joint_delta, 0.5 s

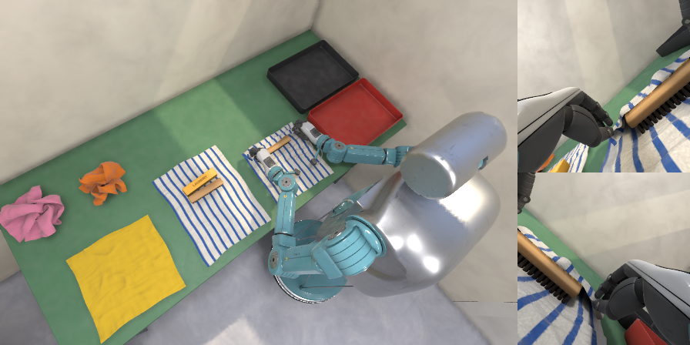R joints 16 22 -50 99 -47 -50 78, 513 -113 838, 59 1 -81, 81 1 59, 2, tips 15 39 123, 22 55 125, 4 56 125. L joints 13 18 -45 98 -47 -49 73, 516 112 837, 58 1 -81, -81 -1 -58, 1, tips 15 -40 123, 21 -55 125, 4 -56 125. Torso joints 347. Base. Camera 160 551 1939, 24 -33 -91, -61 -79 13

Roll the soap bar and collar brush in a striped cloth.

R500500500500500500500529t500485501i499515500m500514500 L499500500502500500500530t500516501i500486500m500486500 B500500500
